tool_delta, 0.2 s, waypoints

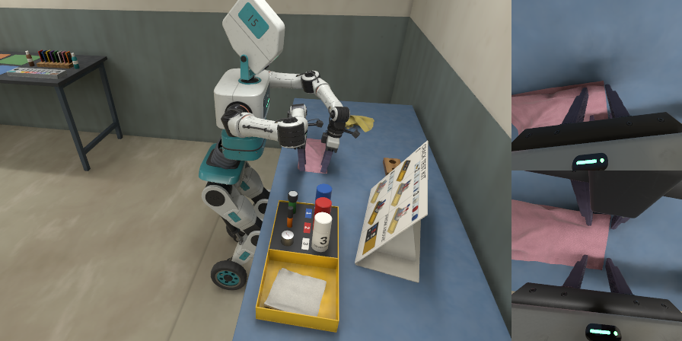R 198 865 1291, 13 99 -3, -18 0 -98, 45. L 290 864 1276, -15 99 3, -18 0 -98, 42. Base. Camera 888, -1 57 82, 100 1 0

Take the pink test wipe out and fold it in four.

R499500504 L501500505 B500500500
